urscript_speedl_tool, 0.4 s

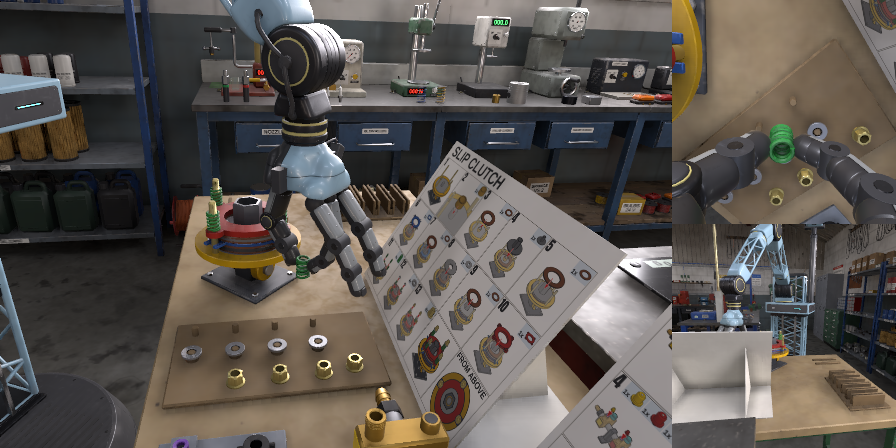R -34 336 620, 1 100 1, 86 0 -52, 15, tips 0 -22 175, 30 106 170, 0 16 178, -30 106 171. Base. Camera 1308, 2 41 91, 100 -4 0

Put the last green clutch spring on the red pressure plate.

speedl(in_tool([0.074, -0.083, -0.204, 0.01, 0.00, 0.02]), a=5)
rq_move(254)
set_thumb([0.000, 0.000, 0.000])
set_index([0.000, -0.018, 0.008])
set_middle([0.000, 0.000, 0.000])
set_ring([0.000, -0.012, 0.004])
set_base([0.000, 0.000, 0.000])
